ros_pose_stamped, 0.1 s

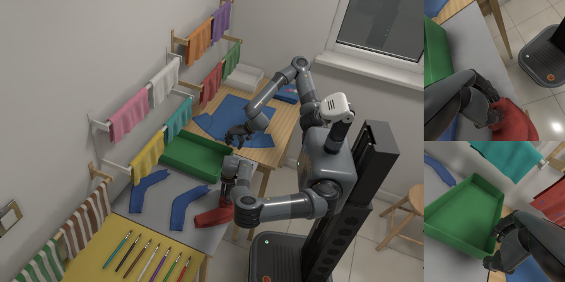R 421 -236 141, -1 0 -100, 89 -46 -1, 40, tips 17 19 124, 26 75 125, 6 75 125, -15 75 121. L 420 20 22, 3 56 -83, 4 83 56, 15, tips 17 -29 124, 25 -61 125, 6 -60 124, -14 -61 121. Base. Camera 465 1039 1346, 4 -73 -68, -99 -12 7
right_pose: {position: {x: 0.4211, y: -0.2362, z: 0.1407}, orientation: {x: -0.855, y: -0.519, z: 0.002, w: 0.003}}
right_gripper: {position: 0.0398}
right_thumb: {thumb_x: 0.0169, thumb_y: 0.0188, thumb_z: 0.1237}
right_index: {index_x: 0.0261, index_y: 0.0751, index_z: 0.1247}
right_middle: {middle_x: 0.0056, middle_y: 0.0749, middle_z: 0.1249}
right_ring: {ring_x: -0.0151, ring_y: 0.0753, ring_z: 0.1210}
left_pose: {position: {x: 0.4197, y: 0.0200, z: 0.0220}, orientation: {x: 0.025, y: 0.956, z: 0.291, w: 0.010}}
left_gripper: {position: 0.0148}
left_thumb: {thumb_x: 0.0171, thumb_y: -0.0294, thumb_z: 0.1237}
left_index: {index_x: 0.0248, index_y: -0.0613, index_z: 0.1248}
left_middle: {middle_x: 0.0056, middle_y: -0.0602, middle_z: 0.1240}
left_ring: {ring_x: -0.0139, ring_y: -0.0614, ring_z: 0.1210}
base: {forward: 0.0000, left: 0.0000, turn_left: 0.000}

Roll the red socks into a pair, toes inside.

right_pose: {position: {x: 0.4213, y: -0.2359, z: 0.1407}, orientation: {x: -0.855, y: -0.519, z: 0.002, w: 0.003}}
right_gripper: {position: 0.0395}
right_thumb: {thumb_x: 0.0172, thumb_y: 0.0191, thumb_z: 0.1237}
right_index: {index_x: 0.0259, index_y: 0.0753, index_z: 0.1247}
right_middle: {middle_x: 0.0056, middle_y: 0.0756, middle_z: 0.1248}
right_ring: {ring_x: -0.0150, ring_y: 0.0756, ring_z: 0.1210}
left_pose: {position: {x: 0.4195, y: 0.0248, z: 0.0192}, orientation: {x: 0.020, y: 0.951, z: 0.309, w: 0.011}}
left_gripper: {position: 0.0076}
left_thumb: {thumb_x: 0.0171, thumb_y: -0.0344, thumb_z: 0.1237}
left_index: {index_x: 0.0249, index_y: -0.0579, index_z: 0.1247}
left_middle: {middle_x: 0.0056, middle_y: -0.0572, middle_z: 0.1250}
left_ring: {ring_x: -0.0140, ring_y: -0.0579, ring_z: 0.1210}
